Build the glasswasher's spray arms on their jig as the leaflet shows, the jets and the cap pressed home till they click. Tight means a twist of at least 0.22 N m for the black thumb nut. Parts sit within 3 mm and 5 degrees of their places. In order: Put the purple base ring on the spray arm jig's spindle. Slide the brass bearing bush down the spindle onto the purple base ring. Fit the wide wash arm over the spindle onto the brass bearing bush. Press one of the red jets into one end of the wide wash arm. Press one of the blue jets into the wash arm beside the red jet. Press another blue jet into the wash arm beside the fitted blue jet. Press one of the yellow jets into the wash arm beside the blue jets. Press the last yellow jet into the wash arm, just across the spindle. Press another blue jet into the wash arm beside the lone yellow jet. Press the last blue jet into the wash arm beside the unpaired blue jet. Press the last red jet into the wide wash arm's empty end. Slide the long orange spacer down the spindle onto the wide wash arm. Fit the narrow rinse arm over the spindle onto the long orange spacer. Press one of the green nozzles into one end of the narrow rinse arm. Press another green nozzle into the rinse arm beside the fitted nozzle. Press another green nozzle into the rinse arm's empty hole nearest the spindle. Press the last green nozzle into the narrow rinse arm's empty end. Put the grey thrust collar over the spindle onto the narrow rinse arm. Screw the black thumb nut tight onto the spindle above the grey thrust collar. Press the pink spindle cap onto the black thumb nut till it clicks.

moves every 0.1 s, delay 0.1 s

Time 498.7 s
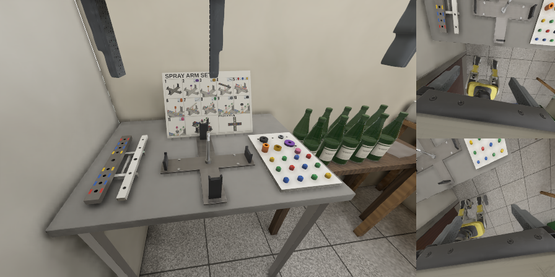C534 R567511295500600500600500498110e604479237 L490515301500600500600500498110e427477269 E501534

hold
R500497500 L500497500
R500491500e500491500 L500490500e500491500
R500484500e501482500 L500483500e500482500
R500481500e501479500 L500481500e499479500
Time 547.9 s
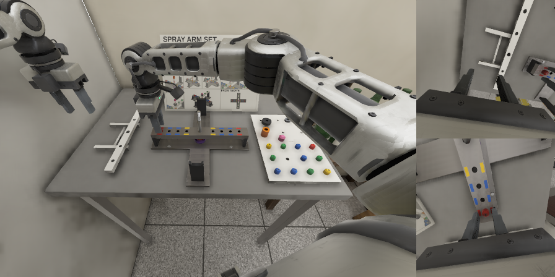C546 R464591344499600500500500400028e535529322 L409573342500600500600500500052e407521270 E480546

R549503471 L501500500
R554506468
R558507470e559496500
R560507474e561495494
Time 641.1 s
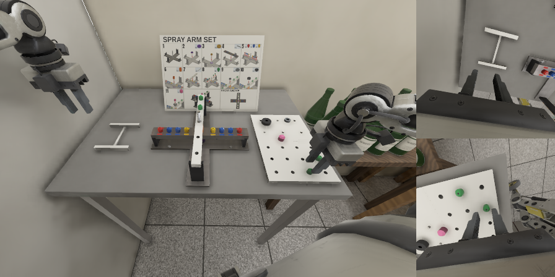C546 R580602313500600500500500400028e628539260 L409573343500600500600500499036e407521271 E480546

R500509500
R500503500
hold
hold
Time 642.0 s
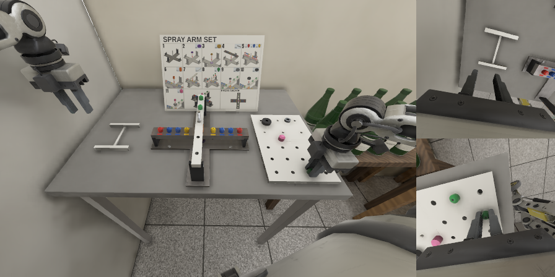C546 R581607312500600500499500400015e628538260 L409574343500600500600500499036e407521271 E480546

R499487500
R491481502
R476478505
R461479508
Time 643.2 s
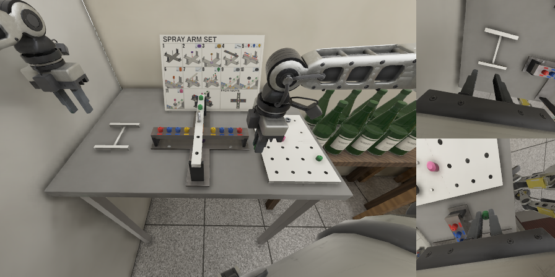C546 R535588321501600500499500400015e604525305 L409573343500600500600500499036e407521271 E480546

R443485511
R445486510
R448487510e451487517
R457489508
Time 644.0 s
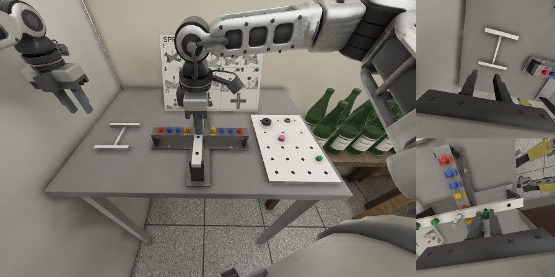C546 R496578328500600500499500400015e568516321 L409574343500600500600500499036e407521271 E480546

hold
hold
R500505501
R500510501
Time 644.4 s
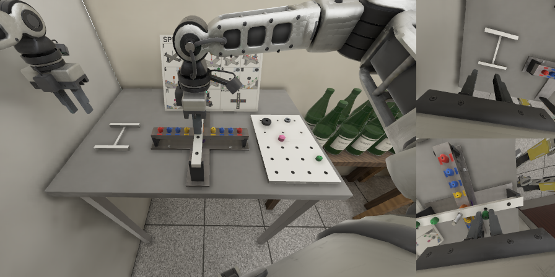C546 R496578328500600500499500400015e568516321 L409574343500600500600500499036e407521271 E480546

R500512500
R500511500
R500510500
R500509500
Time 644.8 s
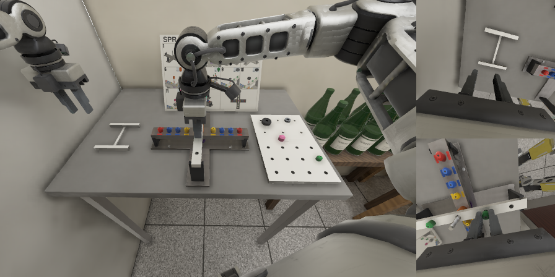C546 R496582328500600500499500400015e567518322 L409574343500600500600500499036e407521271 E480546

R500509500500500499500
R500507500
R500504500
R500501500
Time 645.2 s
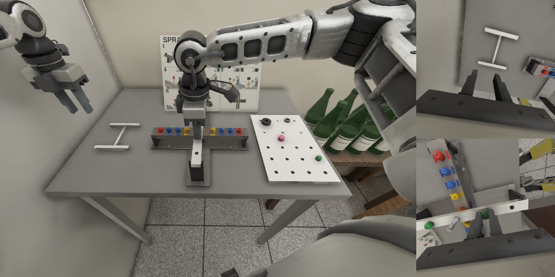C546 R496583328500600501499501400015e567519322 L409574343500600500600500499036e407522271 E480546

hold
hold
R500500500500500500510
R500500500500500500509
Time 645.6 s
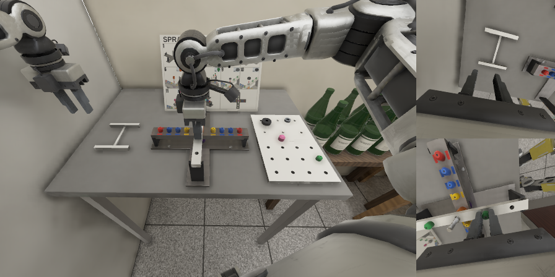C546 R496583328501600500499500400015e567519322 L409574343500600500600500499036e407521271 E480546

hold
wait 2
R500496500
R500492500
R500490500500500501500
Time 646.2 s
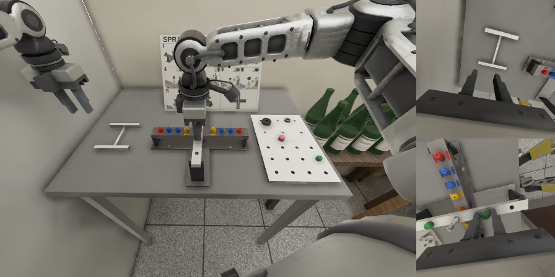C546 R496583328501600500499500400024e567519322 L409574343500600500600500499036e407521271 E480546

R500491500
R500494500
hold
hold
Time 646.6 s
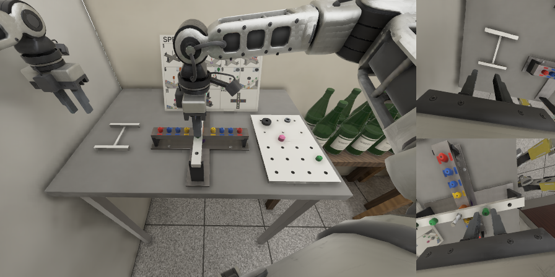C546 R496579328500600500499500400024e567517322 L409574343500600500600500499036e407521271 E480546

hold
R499500500500500500476
hold
R500500500
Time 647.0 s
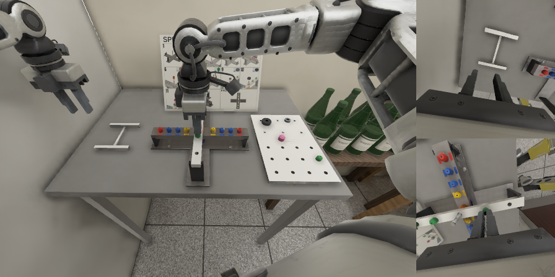C546 R496579328500600500499500400000e567517322 L409574343500600500600500499036e407521271 E480546

hold
R500504500
R500510500
R500513500
R500513500
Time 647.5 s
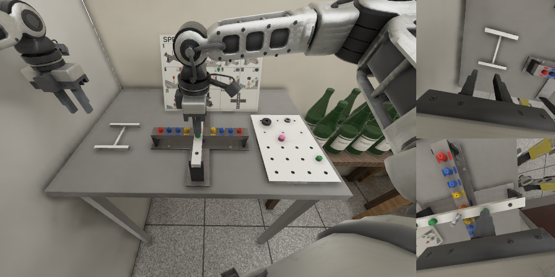C546 R496580328500600501499501400000e567518322 L409574343500600500600500499036e407521271 E480546

R501516500
R501518500
R501519500
hold
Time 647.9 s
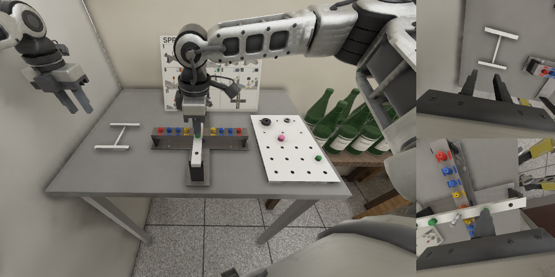C546 R495581328499600501499501400000e567518322 L409574343500600500600500499036e407522271 E480546

R501511500
R501504500
R500501500
hold
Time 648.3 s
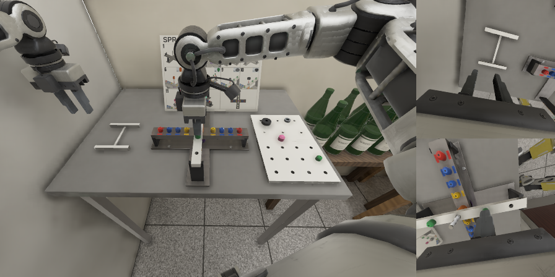C546 R496581328500600500499500400000e567518322 L409574343500600500600500499036e407521271 E480546

R500501500
hold
hold
R503490500500500500528
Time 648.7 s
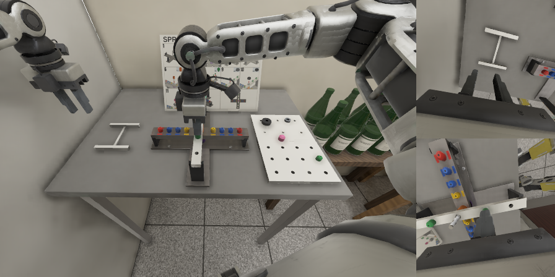C546 R496581328500600500499500400000e567518322 L409573343500600500600500499036e407521271 E480546

R508483500
R527489499e527493492
R548504498
R560512498
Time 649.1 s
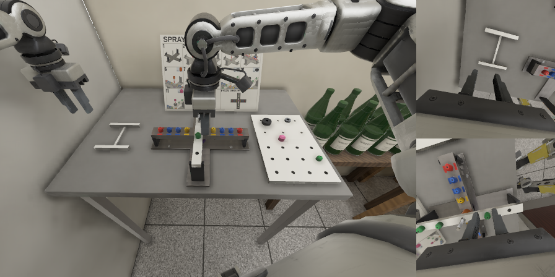C546 R504577328500600500499500400028e573516320 L410574343501600500600499499036e407521271 E480546

R563514498
R563515497
R563515497
R563516498
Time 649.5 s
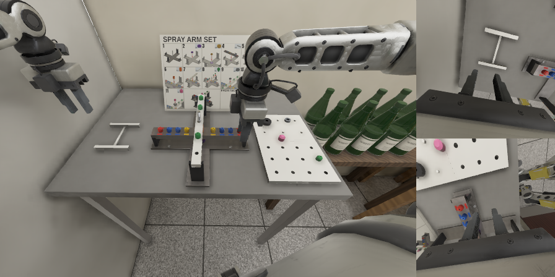C546 R531583327499600500499500400028e598522310 L409574343500600500600500499036e407521271 E480546

R563515498
R563515498
R563515497
R563515497
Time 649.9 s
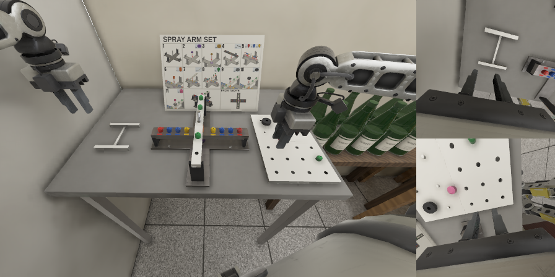C546 R561591326499600500499500400028e621532284 L409574343500600500600500499036e407521271 E480546

R562515498
R561515498e513514455
R557515499e509514462
R540519499
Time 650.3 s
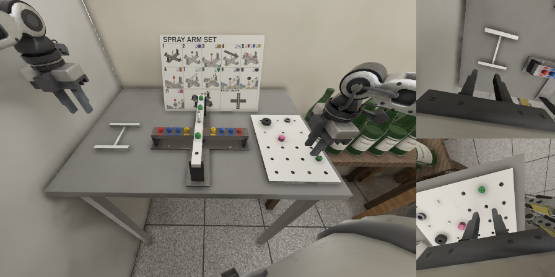C546 R584597325499600500499500400028e627537269 L409574343500600500600500499036e407521271 E480546

R522523499
R508521500
R502517500
R500510500
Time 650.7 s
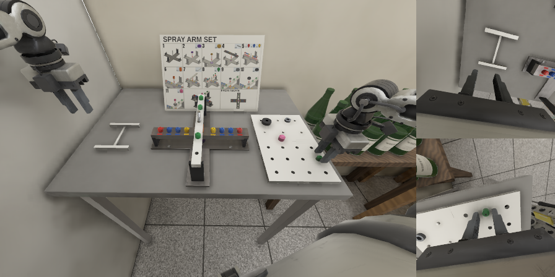C546 R593605325500600500499500400028e628539262 L409574343500600500600500499036e407521271 E480546

hold
hold
hold
R499500500500500500472
hold
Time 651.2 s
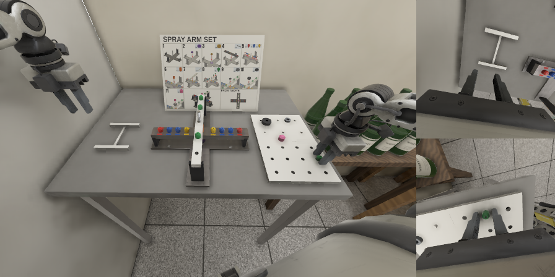C546 R593607325500600500499500400028e628538263 L409574343500600500600500499036e407521271 E480546

R500500500
hold
R500495500
R500485500
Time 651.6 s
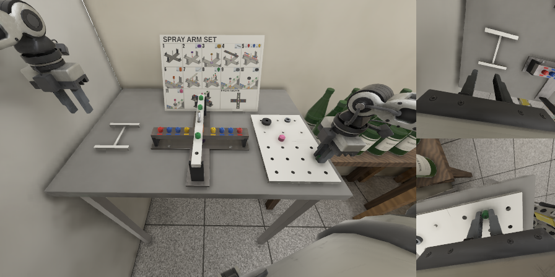C546 R593607325500600500499500400015e628538263 L409574343500600500600500499036e407521271 E480546

R488479499
R468478496
R451480495
R442483494
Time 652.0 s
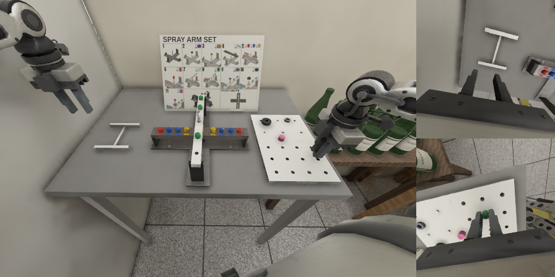C546 R584598324500600500499500400015e628538265 L409573343500600500600500499036e407521271 E480546

R437485492
R436486492
R436486492e473483552
R436486493e465480554
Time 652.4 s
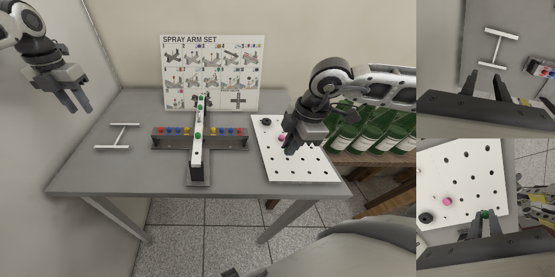C546 R557592320501600500499500400015e622533283 L409574343500600500600500499036e407521271 E480546

R436486493e459477552
R436486493e451478549
R436486493e446480544
R436486492e440483538
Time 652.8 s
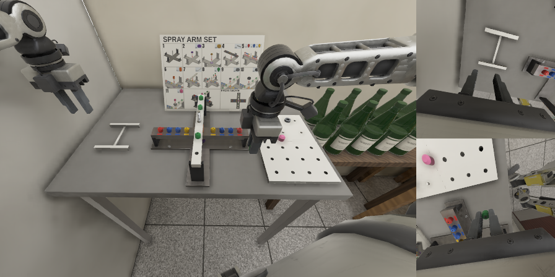C546 R530586317501600500499500400015e604524305 L409574343500600500600500499036e407522271 E480546

R437486492e440483530
R440486493e440484522
R449488494
R463492496
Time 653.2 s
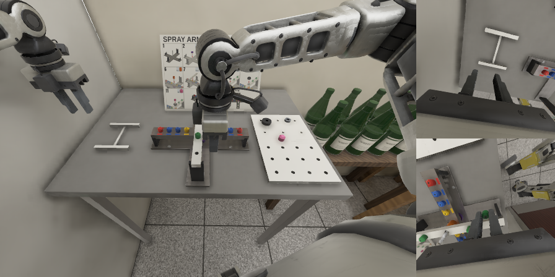C546 R504579314500600500499500400015e578516319 L409574343500600500600500499036e407521271 E480546

R479496498
R492498499
hold
R501500500500499500500
